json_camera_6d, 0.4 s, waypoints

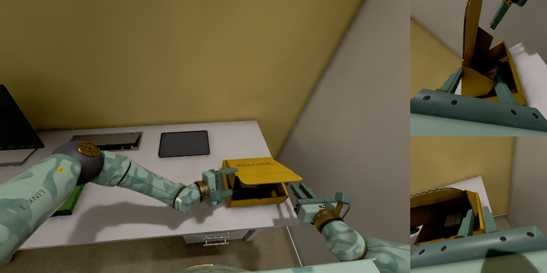R 328 180 575, -7 -41 91, 100 -2 7, 22. L 108 162 606, 88 -14 46, 7 98 17, 69. Base. Head -5 48. Camera 703, 0 -67 -74
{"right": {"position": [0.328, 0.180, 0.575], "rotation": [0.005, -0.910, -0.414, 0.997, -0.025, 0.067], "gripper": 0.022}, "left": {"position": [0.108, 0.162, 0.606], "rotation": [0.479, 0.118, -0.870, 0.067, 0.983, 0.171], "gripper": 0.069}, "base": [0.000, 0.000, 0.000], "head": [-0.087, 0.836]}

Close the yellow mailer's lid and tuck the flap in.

{"right": {"position": [0.358, 0.151, 0.557], "rotation": [-0.380, -0.882, -0.278, 0.923, -0.379, -0.060], "gripper": 0.022}, "left": {"position": [0.108, 0.162, 0.607], "rotation": [0.480, 0.124, -0.869, 0.066, 0.982, 0.177], "gripper": 0.061}, "base": [0.000, 0.000, 0.000], "head": [-0.088, 0.836]}
